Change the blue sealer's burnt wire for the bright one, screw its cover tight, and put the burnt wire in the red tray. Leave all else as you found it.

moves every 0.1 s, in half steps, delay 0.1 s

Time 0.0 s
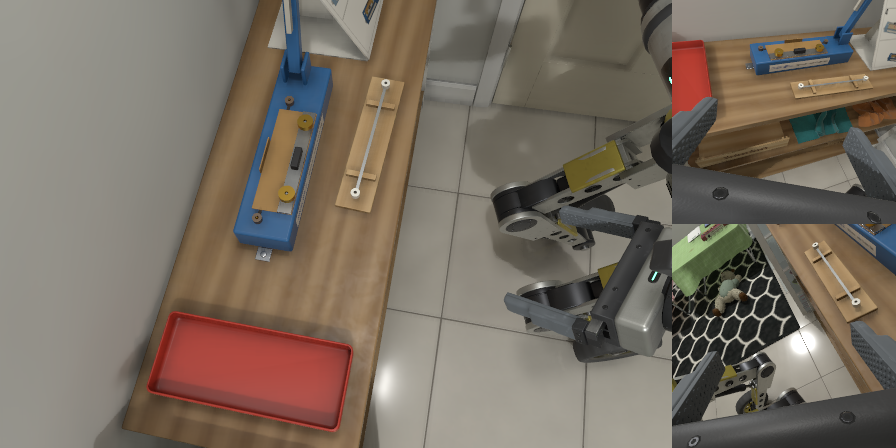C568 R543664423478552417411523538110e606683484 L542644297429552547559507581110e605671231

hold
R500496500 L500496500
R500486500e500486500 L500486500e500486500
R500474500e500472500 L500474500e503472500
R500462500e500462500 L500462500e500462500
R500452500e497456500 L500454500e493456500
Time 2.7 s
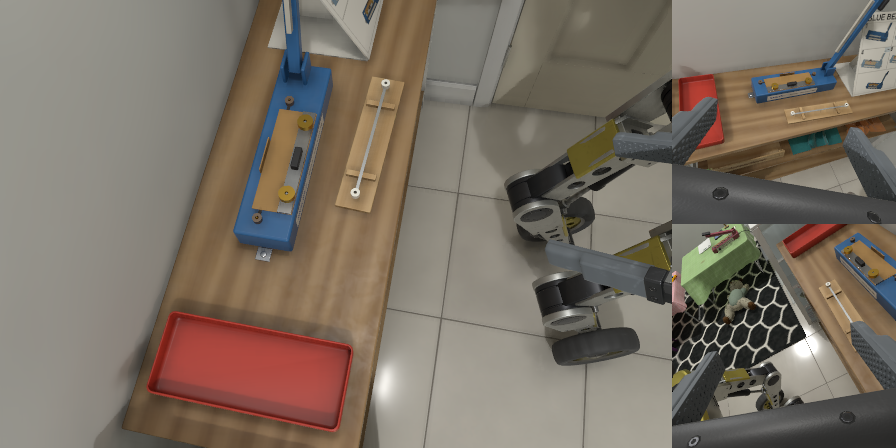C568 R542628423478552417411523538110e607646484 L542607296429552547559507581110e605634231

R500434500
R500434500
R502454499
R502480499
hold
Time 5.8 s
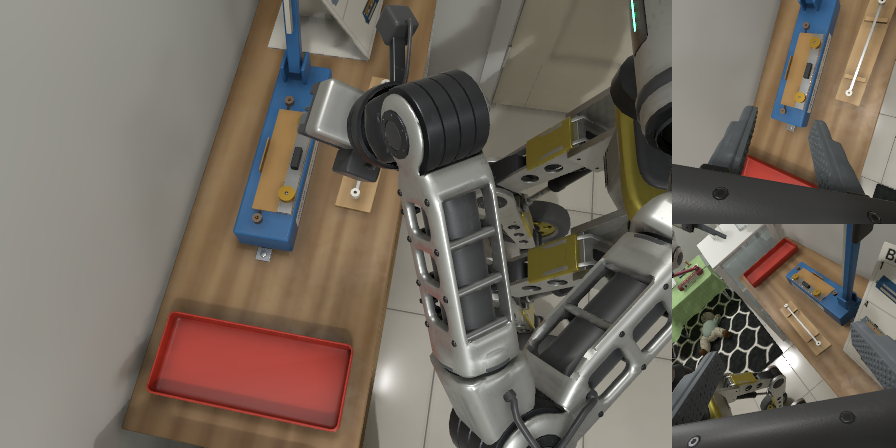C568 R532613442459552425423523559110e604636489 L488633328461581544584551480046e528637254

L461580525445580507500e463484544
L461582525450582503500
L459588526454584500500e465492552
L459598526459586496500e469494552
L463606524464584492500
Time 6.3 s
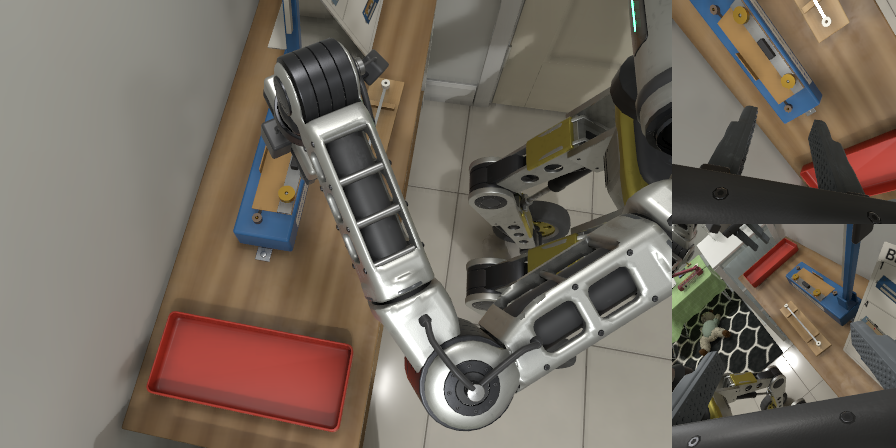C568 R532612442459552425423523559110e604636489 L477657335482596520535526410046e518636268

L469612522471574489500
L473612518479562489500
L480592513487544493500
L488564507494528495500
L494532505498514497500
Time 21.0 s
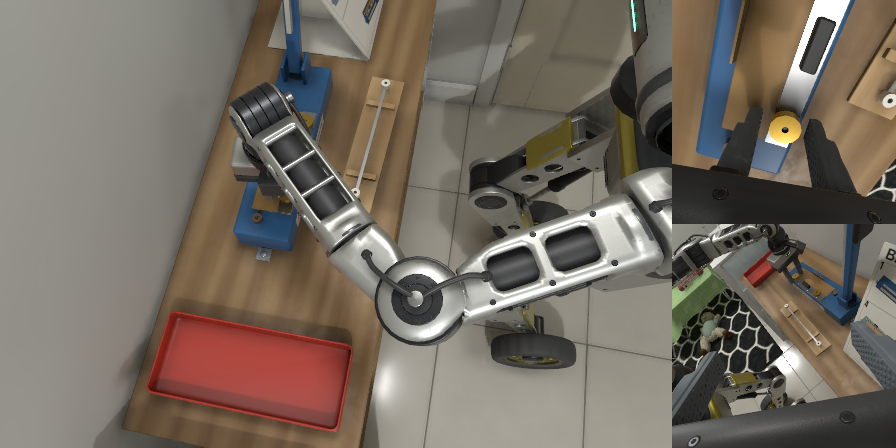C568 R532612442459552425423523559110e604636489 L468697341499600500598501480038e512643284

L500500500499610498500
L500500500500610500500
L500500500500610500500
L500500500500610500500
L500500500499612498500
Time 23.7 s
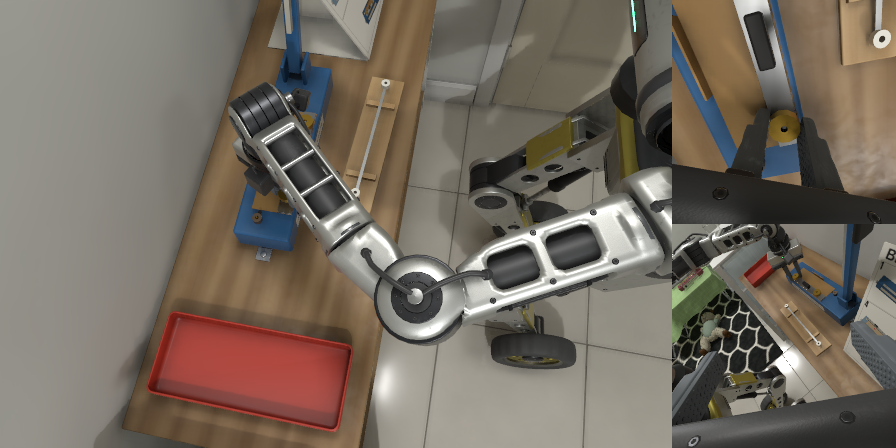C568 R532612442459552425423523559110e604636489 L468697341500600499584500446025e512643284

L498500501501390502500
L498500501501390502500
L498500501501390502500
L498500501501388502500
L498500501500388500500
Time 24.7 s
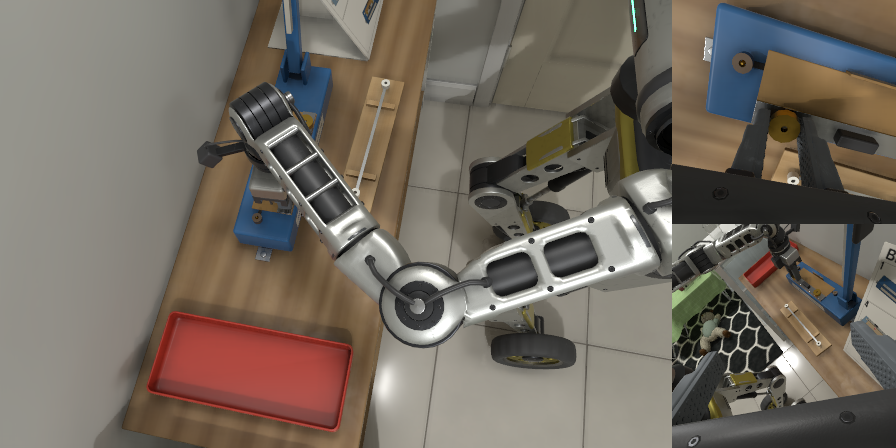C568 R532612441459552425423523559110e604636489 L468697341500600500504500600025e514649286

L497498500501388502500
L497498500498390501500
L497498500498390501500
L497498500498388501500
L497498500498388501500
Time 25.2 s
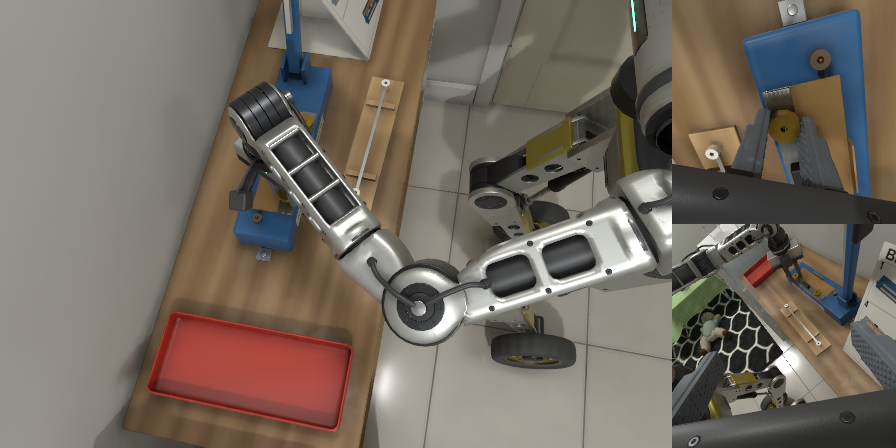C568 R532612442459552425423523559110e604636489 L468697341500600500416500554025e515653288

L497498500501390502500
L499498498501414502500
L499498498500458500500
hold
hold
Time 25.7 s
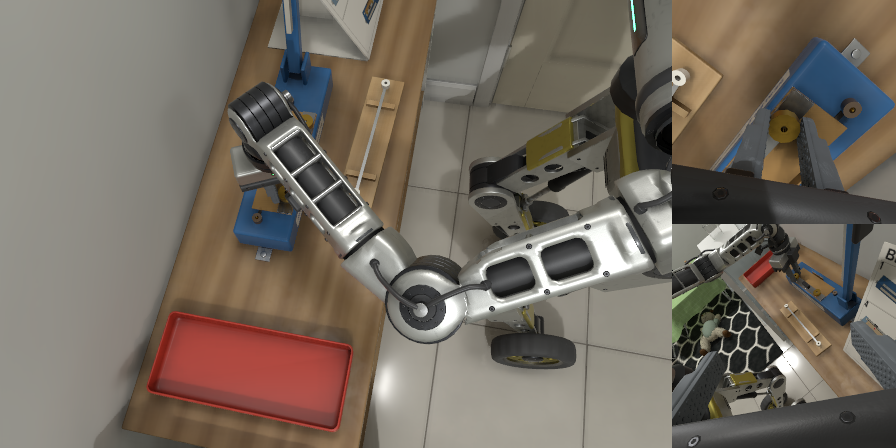C568 R532612442459552425423523559110e604636489 L468697341500600500403500475025e516656289

L499498498498500501514
L499498498498500501513
hold
L500502500500502500500
L500502500500510500500
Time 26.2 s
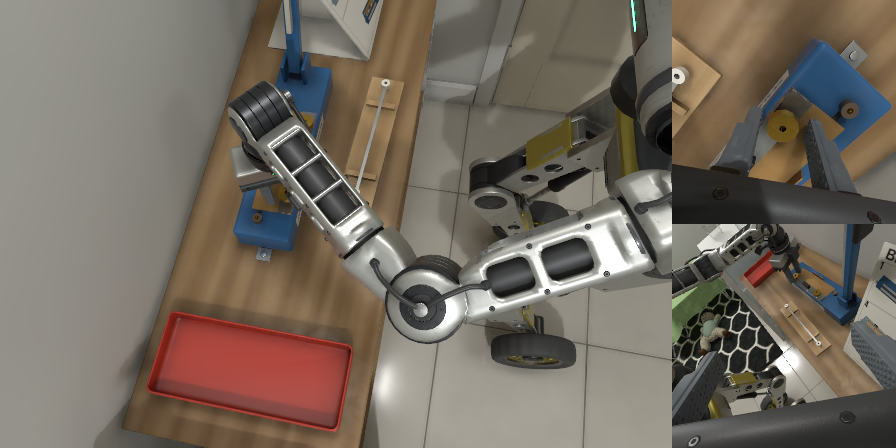C568 R532612442459552425423523559110e604636489 L468697341500600499403500475038e516656289

L500500500500548500500
L501500502500588500500e498492497
L501500502500606500500
L500500500499610498500
L500500500499610498500
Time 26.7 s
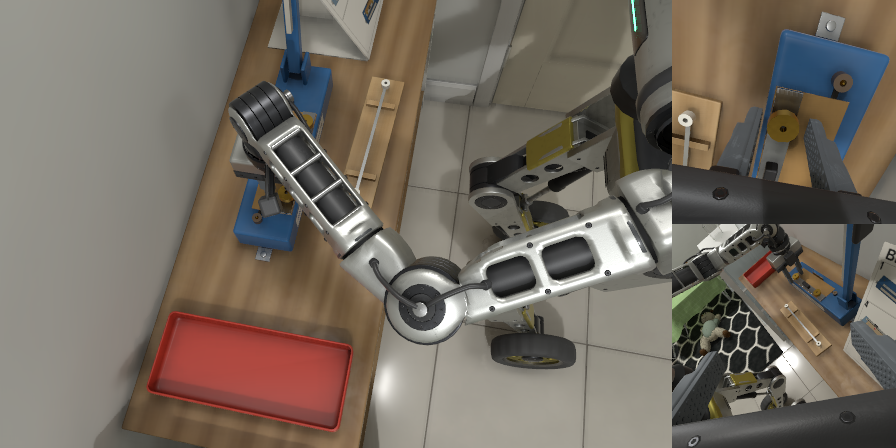C568 R532612442459552425423523559110e604636489 L468697341499600500405500530038e515654288

L500500500500610500500
L500500500502610499500
L500498500502610499500
L500500500500610500500
L500500500500612500500
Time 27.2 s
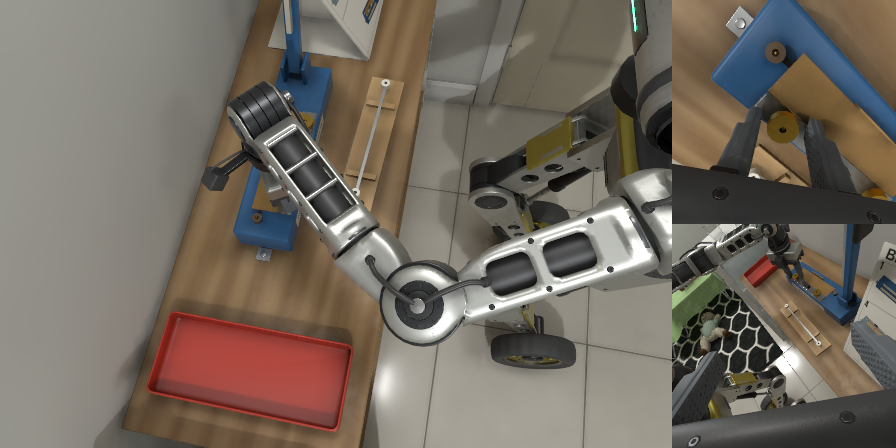C568 R532613442459552425423523559110e604636489 L468697341500600500478500597038e514650286

L500500500500612500500
L499500498500610500500
L500500500500610500500
L500500500500610500500
L500500500500610500500
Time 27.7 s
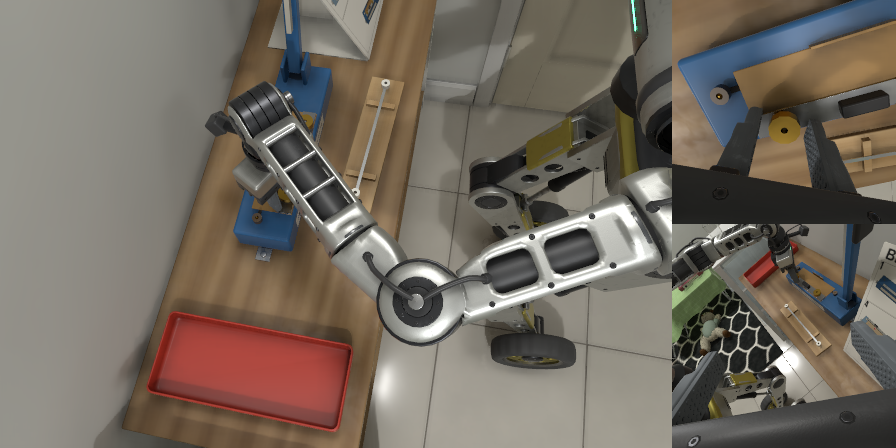C568 R532612442459552425423523559110e604636489 L468697341500600499573500568038e513646285

L500500500500610500500
L500500500500610500500
L500498500500612500500
L500500500499612498500
L500500500499610498500
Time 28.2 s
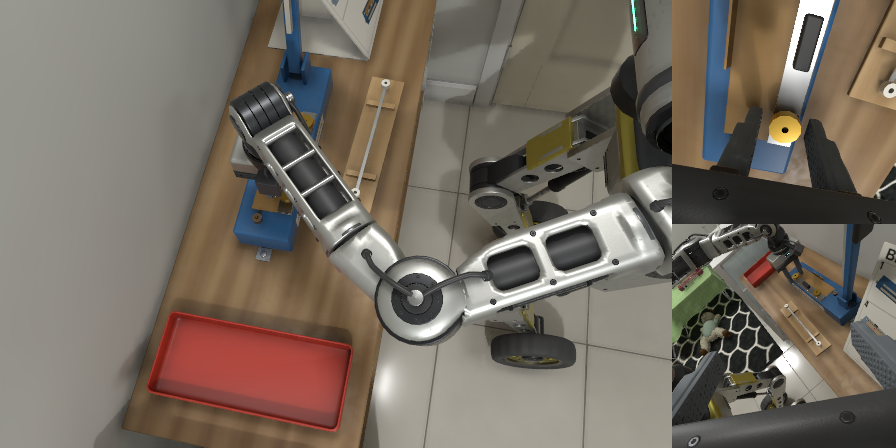C568 R532612442459552425423523559110e604636489 L468697341499600500595501470038e512643284

L500500500502610499500
L500500500502610499500
L500500500500610500500
L500500500500610500500
L500500500500610500500
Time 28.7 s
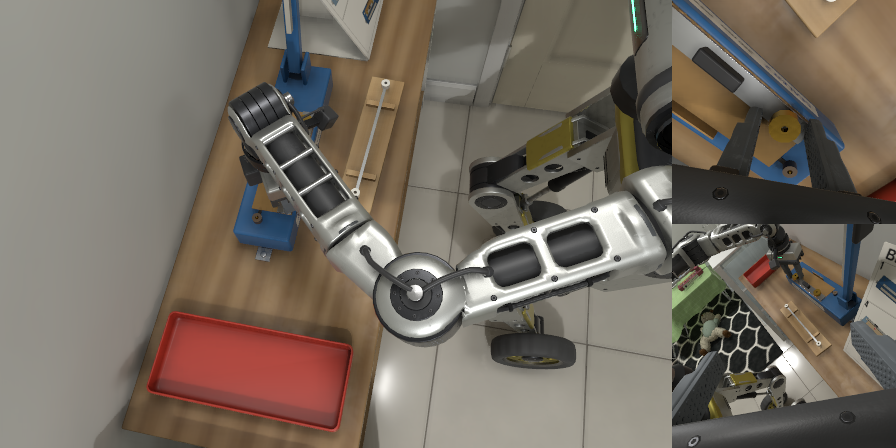C568 R532612442459552425423523559110e604636489 L468697341500600500522500402038e512640284

L500500500500604500500
L500500500500564500500
L500500500500522500500
hold
hold
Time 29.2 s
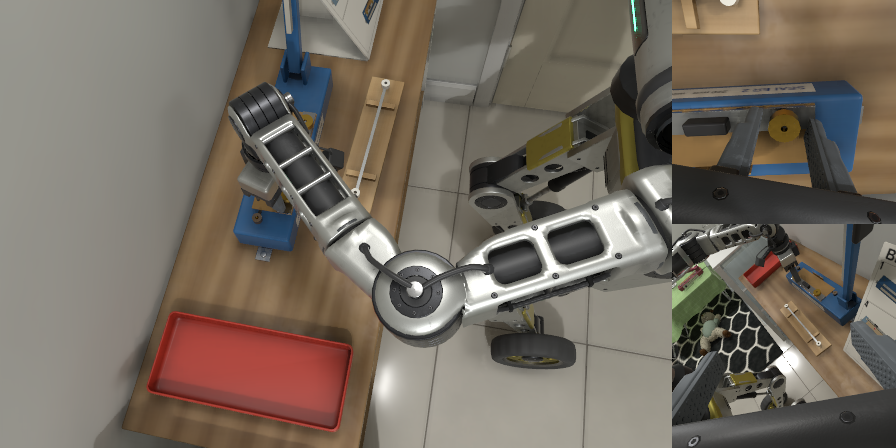C568 R532612442459552425423523559110e604636489 L468697341500600500454500411038e512639284

L500500500500500500482
hold
hold
hold
L500500500500492500493
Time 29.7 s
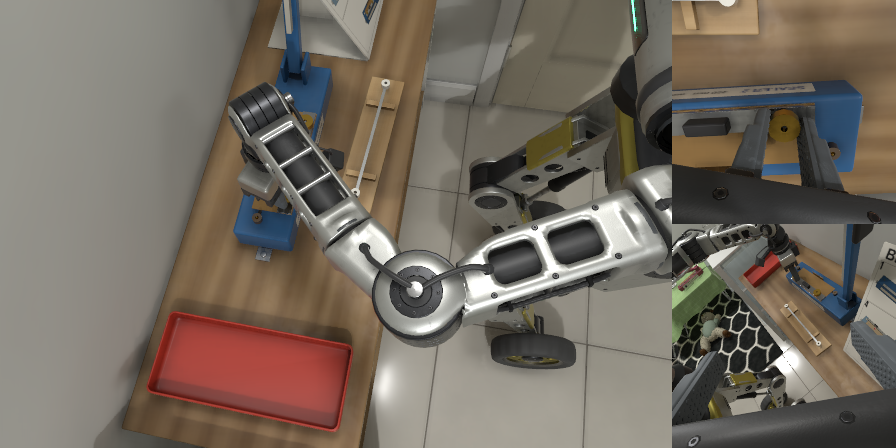C568 R532612442459552425423523559110e604636489 L468697341500600500453500412025e512639284

L500500500500452500504e501510502
L500500500500412500500
L500500500500394500500
L500500500500390500500
L500500500500390500500
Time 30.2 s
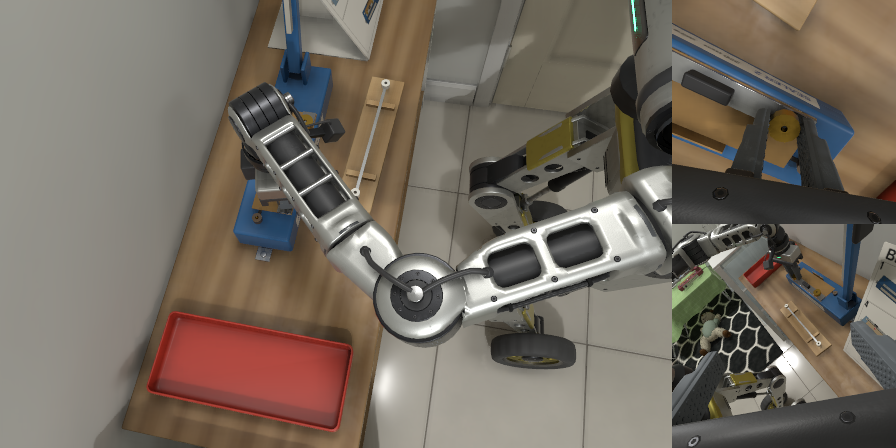C568 R532612442459552425423523559110e604636489 L468697341500600500517500401025e512641284

L500500500500390500500
L500500500500388500500
L500500500500388500500
L500500503500390500500
L500500503500390500500
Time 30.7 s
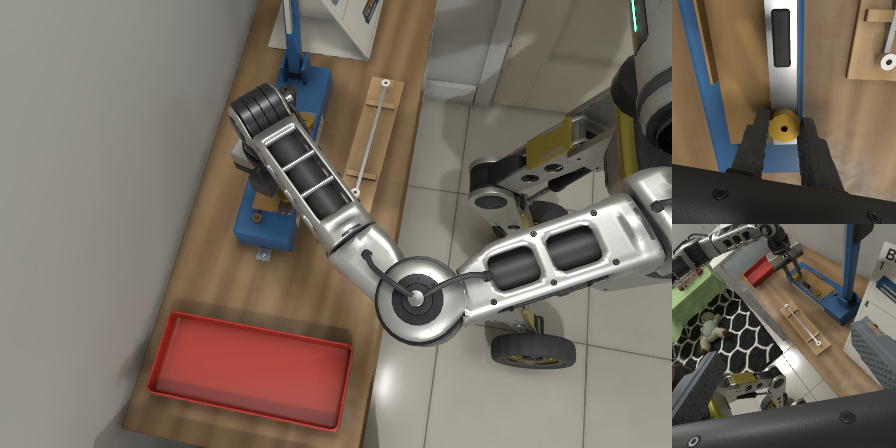C568 R532612442459552425423523559110e604636489 L468697341500600500594500466025e512643284

L498498501500390500500
L498498501500390500500
L498498501500388500500
L498498501500388500500
L497498502501390502500e504518505
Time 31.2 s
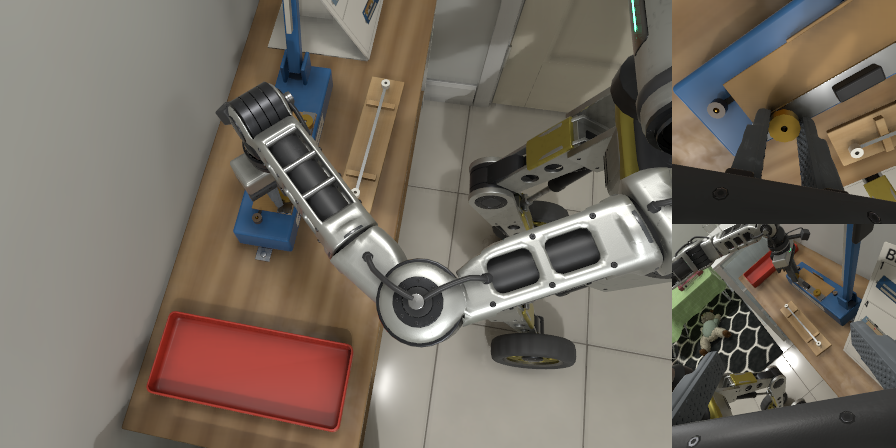C568 R532612442459552425423523559110e604636489 L468697341500600500577500564025e513645285

L497498502500390503500
L497498502500388503500
L496498501501388502500
L497498500500390500500
L497498500498390501500
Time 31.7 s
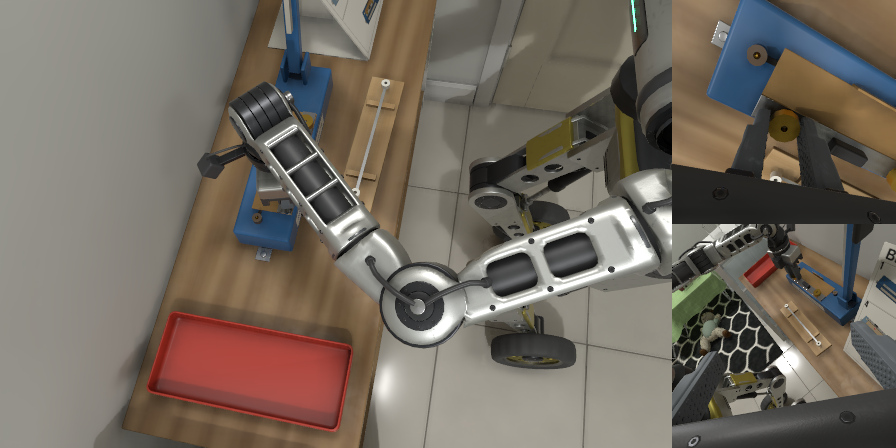C568 R532612442459552425423523559110e604636489 L468697341500600500483500599025e514649286

L497498500498388501500
L497498500498388501500
L497498500498390501500
L497498500500390500500
L497498500501388502500
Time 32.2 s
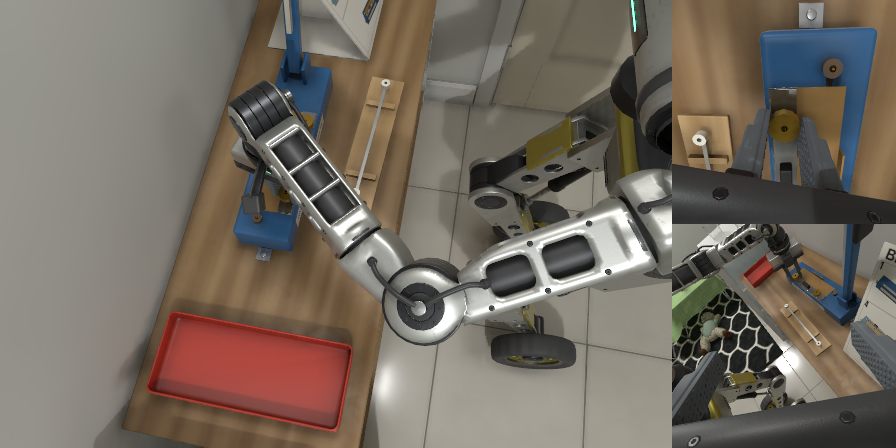C568 R532612442459552425423523559110e604636489 L468697341500600500406500535025e515653288

L499498498498396501500
L499498498500436500500
L499498498500478500500
hold
hold
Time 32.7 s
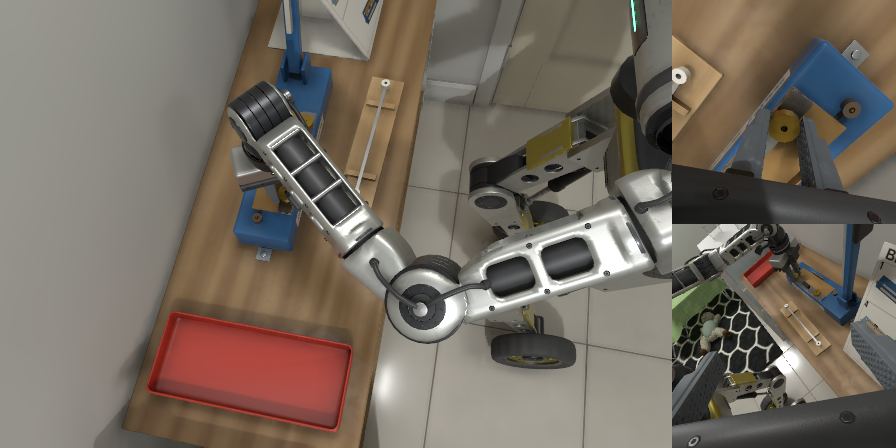C568 R532612442459552425423523559110e604636489 L468697341500600500403500475025e515656289

L499498498500500500514
L499498498500500500513
hold
hold
L500502500500524500500
L500502500500566500500
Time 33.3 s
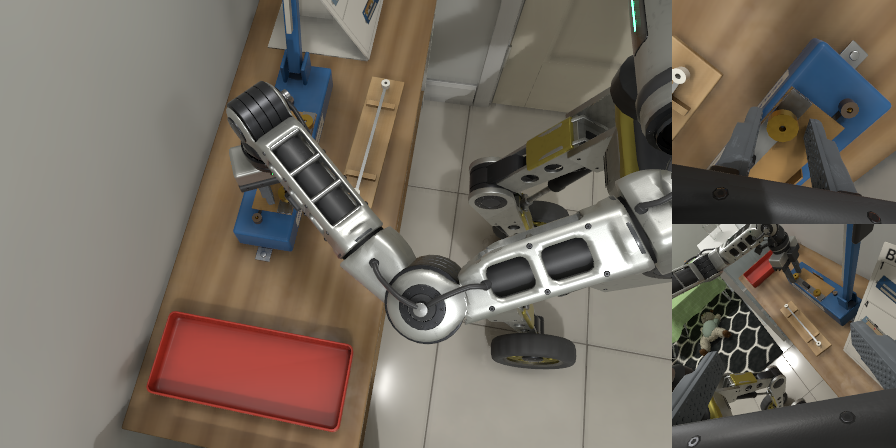C568 R532612442459552425423523559110e604636489 L468697341500600500403500475038e515656289

L500500500500592500500
L501500502500600500500
L500500500500602500500
L500500500500604500500
L500500500500604500500
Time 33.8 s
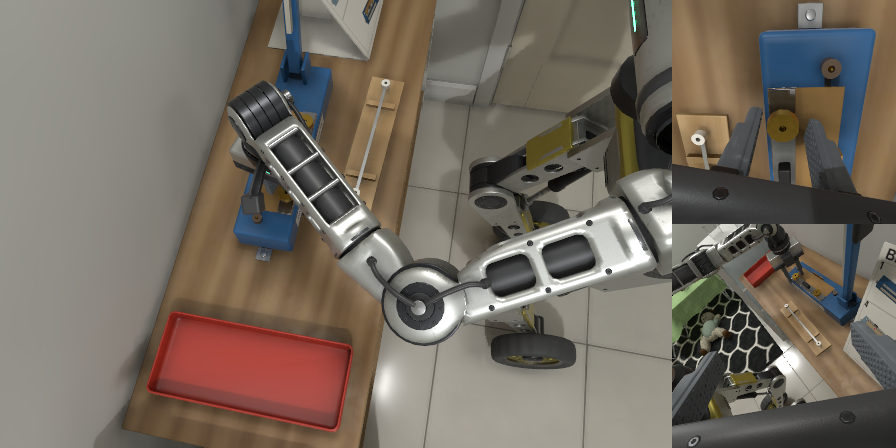C568 R532613442459552425423523559110e604636489 L468697341500600500415500552038e514652287

L500500500500602500500e499494496
L500500500500602500500
L500500500500602500500
L500500500500602500500
L500500500500602500500
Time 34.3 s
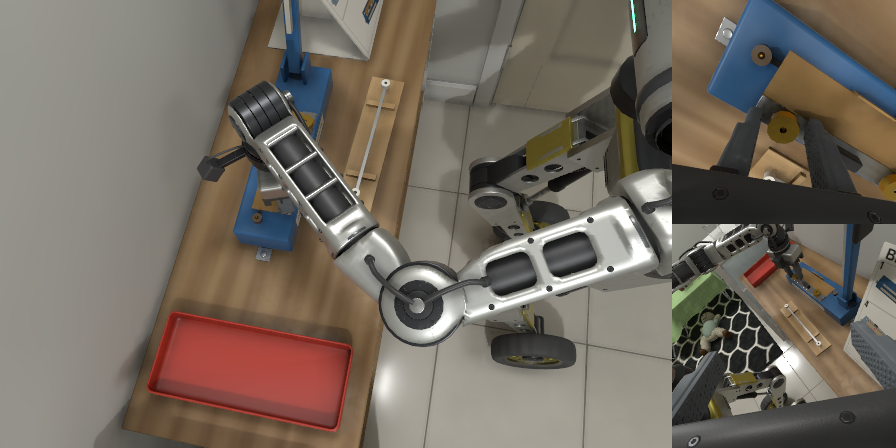C568 R532612442459552425423523559110e604636489 L468697341500600500495500600038e514649286

L500500500500602500500
L500500500500602500500
L500500500500604500500
L500500500500604500500
L500500500499602498500
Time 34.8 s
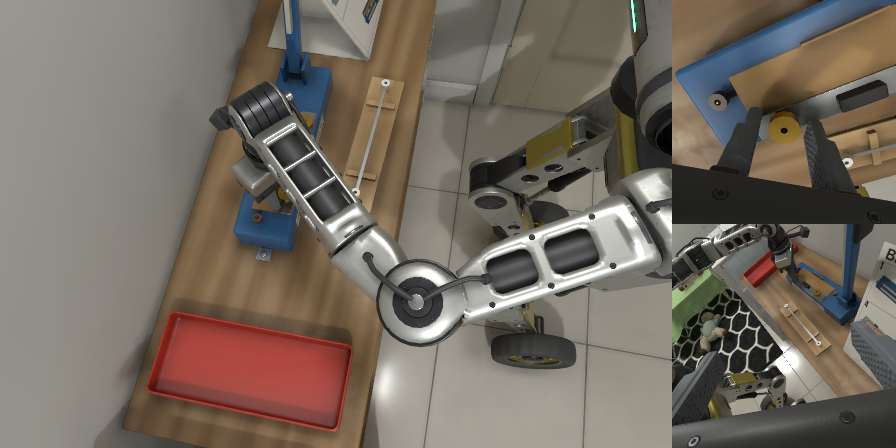C568 R532612442459552425423523559110e604636489 L468697341499600500580501560038e513646285

L500500500499602498500
L500500500502602499500
L500500500502602499500
L500500500500602500500
L500500500500602500500
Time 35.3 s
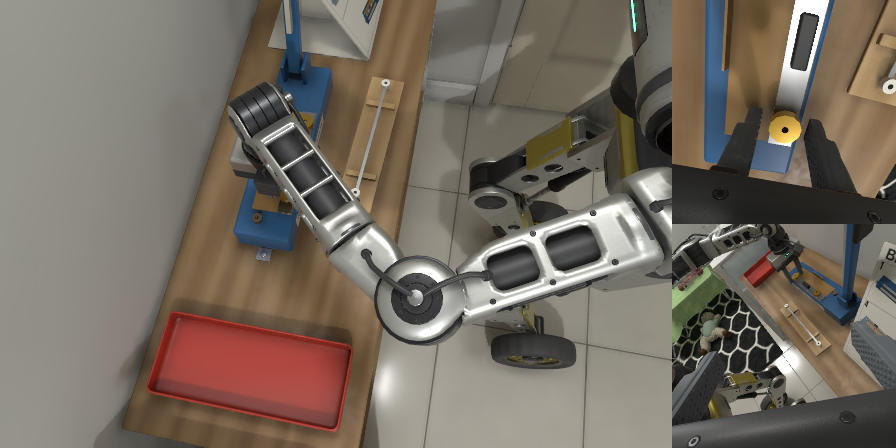C568 R532612442459552425423523559110e604636489 L468697341500600500595500468038e512643284

L500500500500602500500
L500500500500604500500
L500500500500580500500
L500500500500538500500
hold
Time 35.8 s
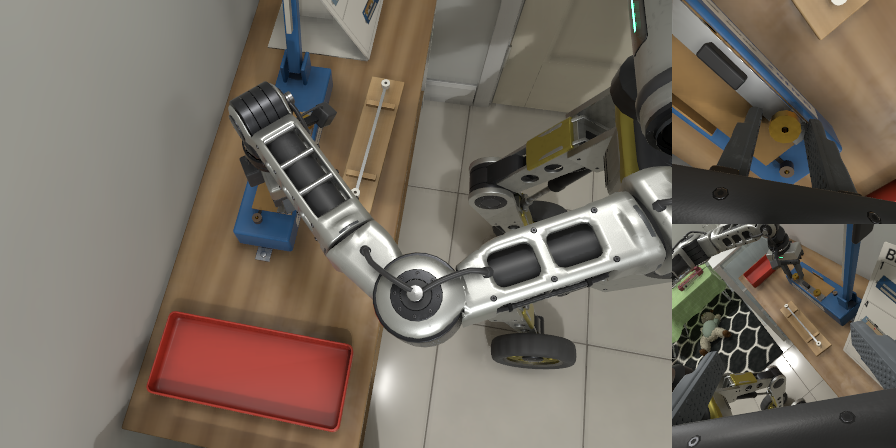C568 R532612442459552425423523559110e604636489 L468697341500600500533500406038e512641284

hold
L500500500500498500480
hold
hold
hold
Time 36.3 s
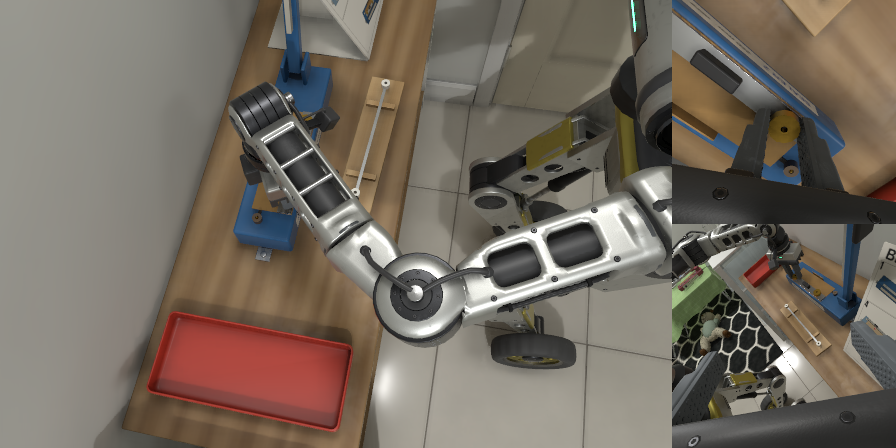C568 R532612441459552425423523559110e604636489 L468697341500600500530500405025e512640284

L500500500500494500500
L500500500500458500491
L500500500500418500500
L500500500500400500500
L498498501500398500500
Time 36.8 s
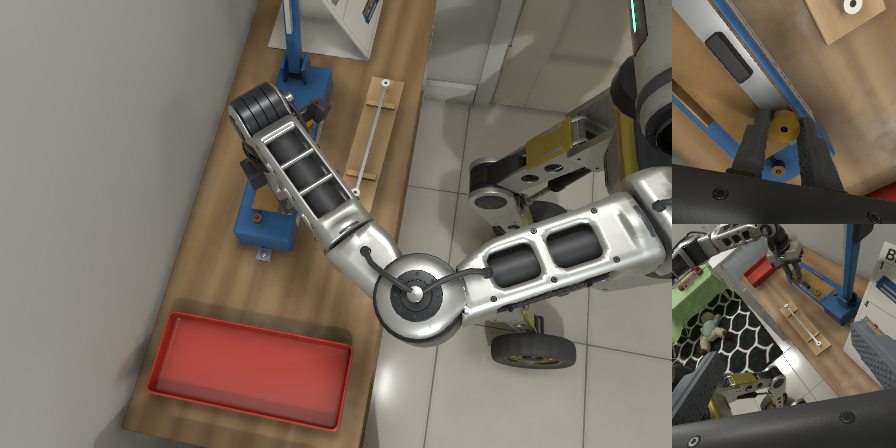C568 R532612442459552425423523559110e604636489 L468697341500600500558500418025e512641284

L498498501500398500500
L498498501500398500500e502514503
L498498501500398500500
L498498501500396500500
L498498501500396500500
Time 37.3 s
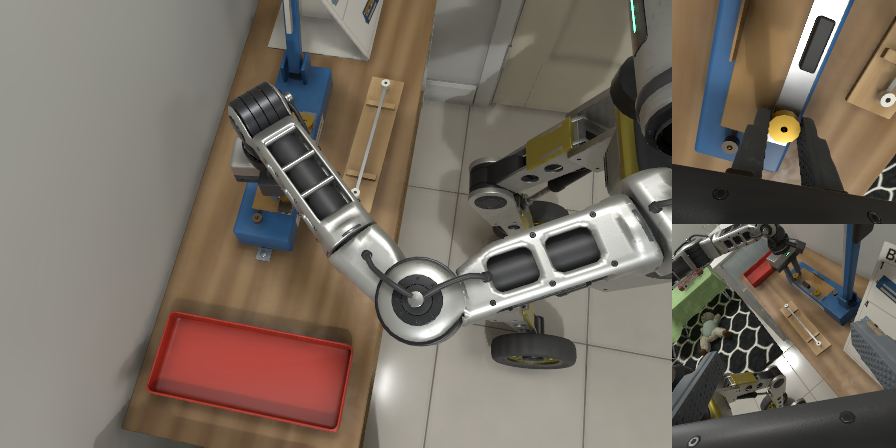C568 R532613442459552425423523559110e604636489 L468697341500600500600500501025e512644285

L498498501500398500500
L498498501501398502500
L498496501500398503500
L498496501500398500500
L498496501500396500500
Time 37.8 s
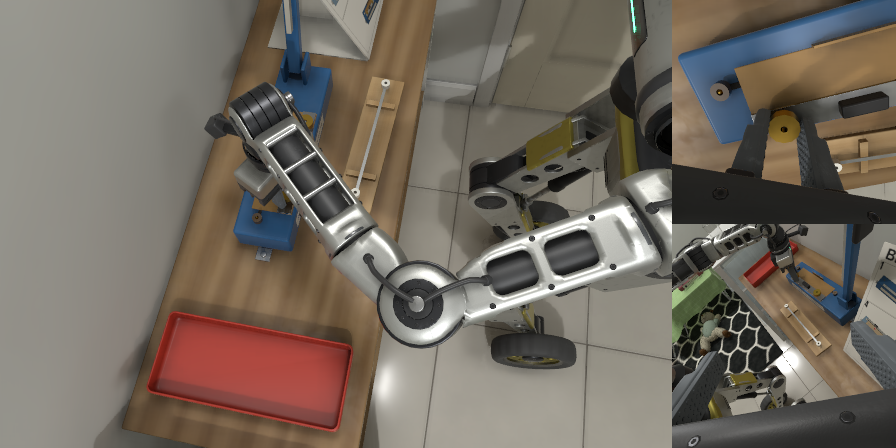C568 R532612442459552425423523559110e604636489 L468697341500600500555500583025e513647285

L497496500498396501500
L497496500498398501500
L497496500498398501500
L497496500498396501500e505516509
L497496500498396501500
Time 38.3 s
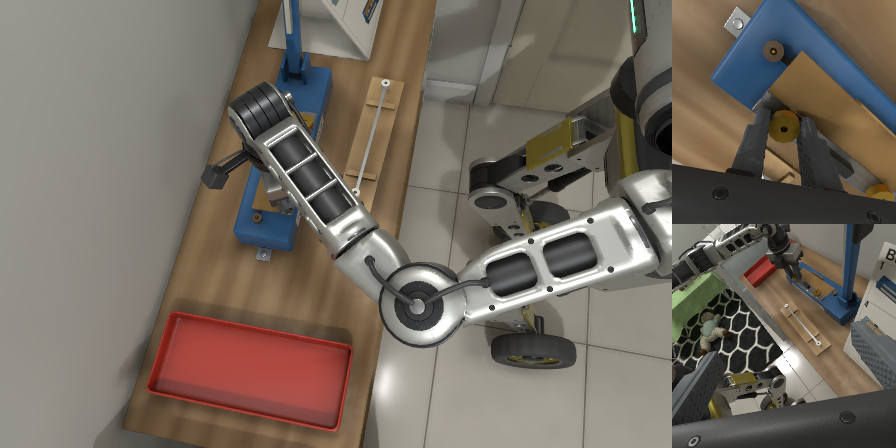C568 R532612442459552425423523559110e604636489 L468697341500600500462500593025e514649286

L497494500498398501500
L497498500498398501500
L500500500500398500500
L500500500501398502500
L500500500500404500500
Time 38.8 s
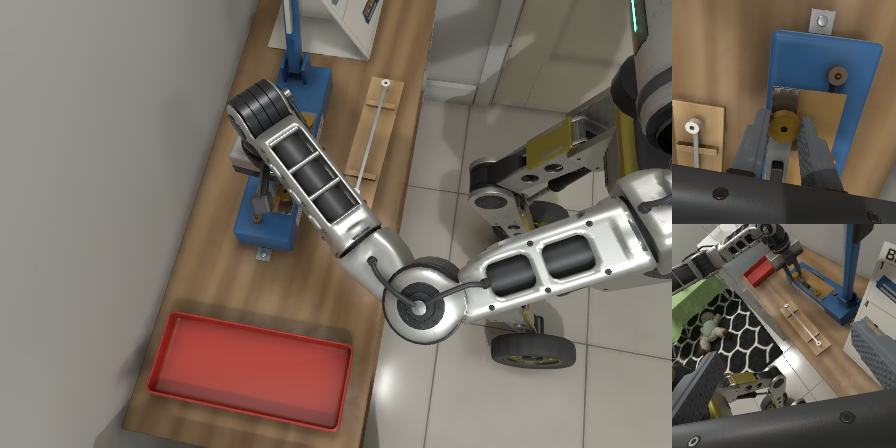C568 R532613442459552425423523559110e604636489 L468696341500600500402500521025e515653288

L500500500500440500500
L500500500
L500500500500498500500
hold
L500498500500500500506
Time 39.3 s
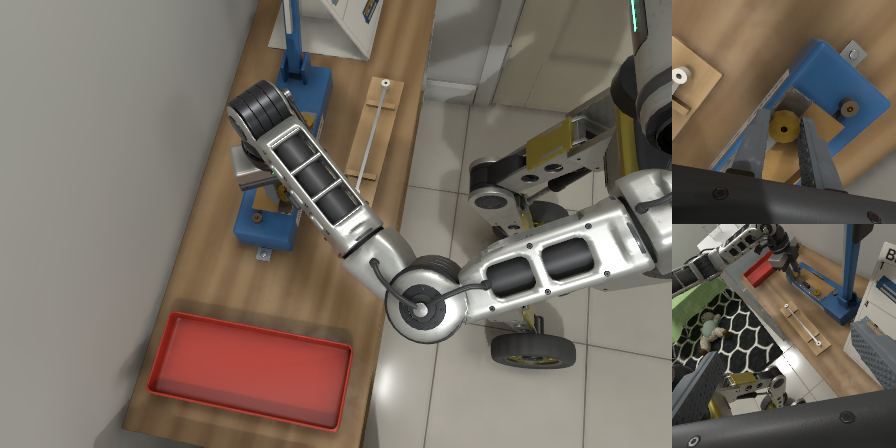C568 R532612442459552425423523559110e604636489 L468696341500600500403500475025e515655289

L500486500
L499474498500502500500
L498470491500518500500
L498472481500538500500
L496482468500562500500e498474468
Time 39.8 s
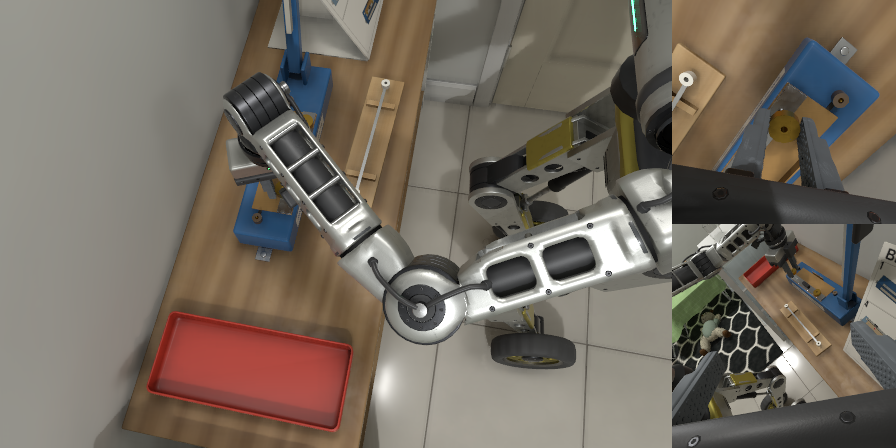C568 R532613442459552425423523559110e604636489 L468691340500600500401500485025e515653288

L496494458500580500500e501472459
L495498454500588500500
L495500454500590500500
L495500454500592500500
L495502454500592500500
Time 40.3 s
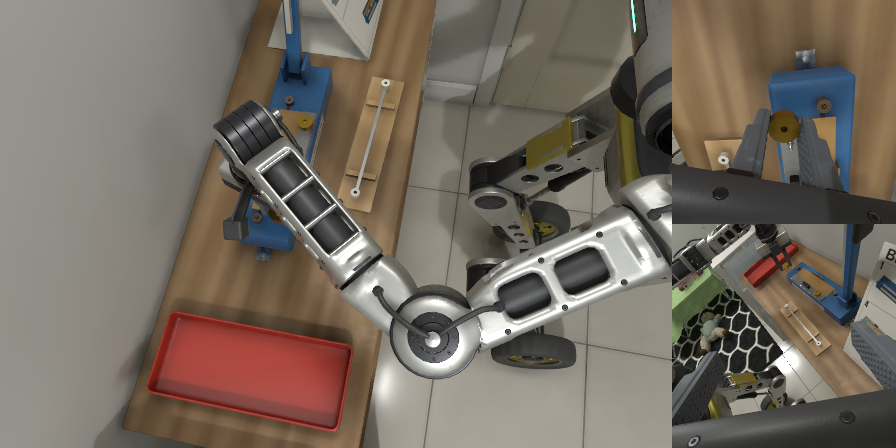C568 R532612442459552425423523559110e604636489 L466689328500600500419500558025e516647278

L495502454500592500500
L495500454500592500500
L495500454500592500500
L495502454500592500500
L495506454500592500500
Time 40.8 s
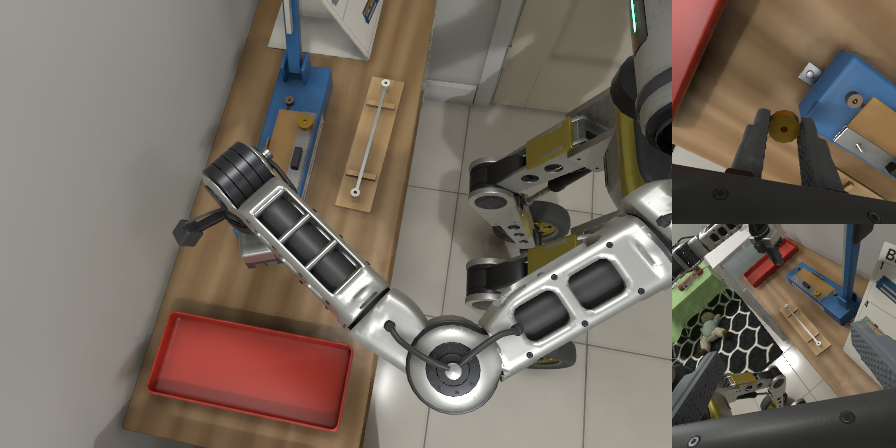C568 R532612442459552425423523559110e604636489 L465690316500600500492500600025e519644270

L495514454500592500500
L496536458500588500500
L496562465500578500500
L498578481500552500500
L500578493501528502500
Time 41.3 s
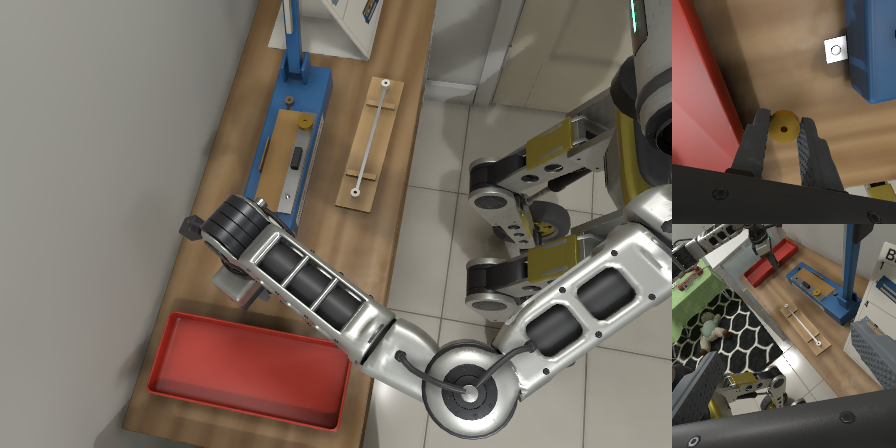C568 R532612442459552425423523559110e604636489 L463700305501600500565499576025e522644264

L501560502501514502500
L500538500498506501500
L500518500
L500506500500500500500
hold
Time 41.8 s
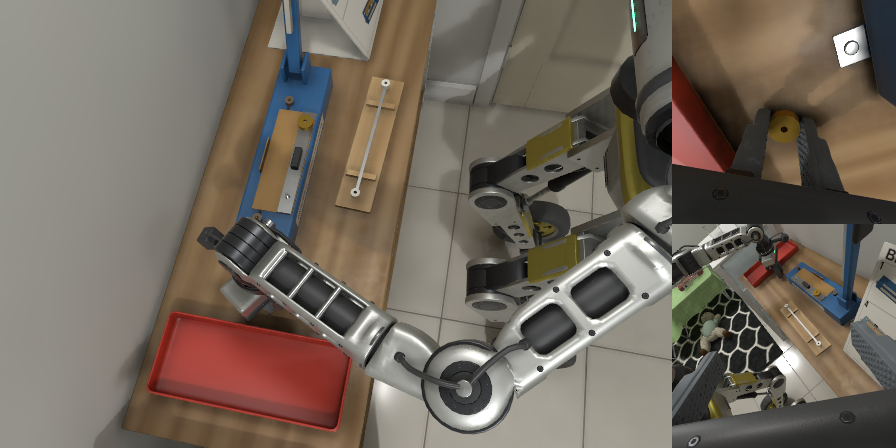C568 R532612442459552425423523559110e604636489 L463712304500600500572500569025e523649265

hold
L500500500500500500517
hold
hold
hold
L500484500500504500500
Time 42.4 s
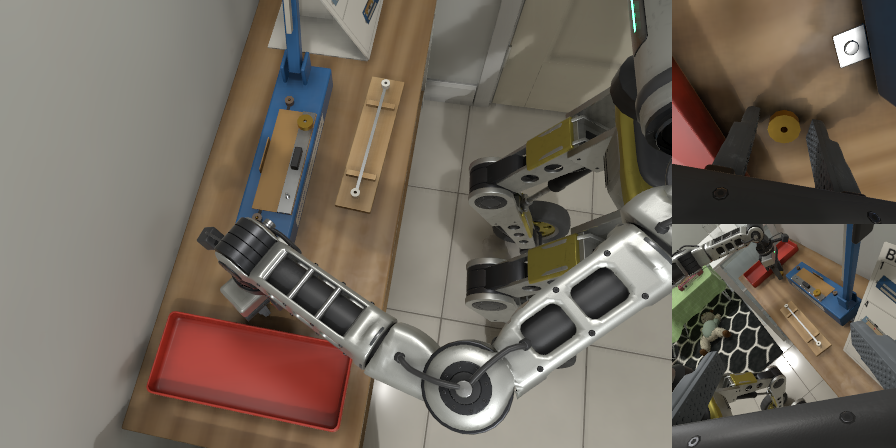C568 R532612442459552425423523559110e604636489 L464712304500600500572500569042e523649265

L500454500500510500500
L501426512500526500500
L505410529500548500500
L508422550500570500500
L511454570500586500500
